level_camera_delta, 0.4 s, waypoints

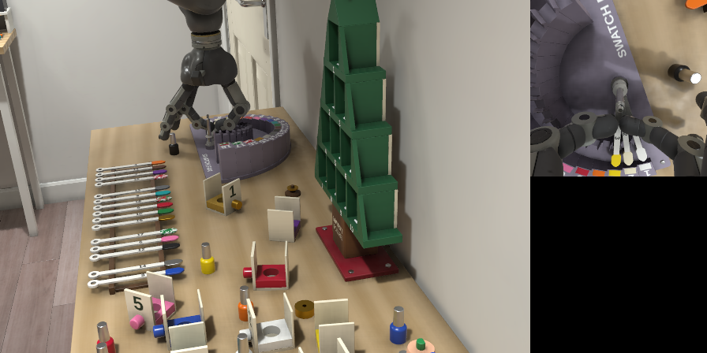R -133 480 1315, 0 100 0, -97 0 23, 1, tips 0 -13 157, 30 102 172, 0 11 161, -30 102 172. Camera 513, -2 41 91, 100 6 0

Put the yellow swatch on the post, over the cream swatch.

R500506500500500500499t500503498i500500500m500496498r500500500
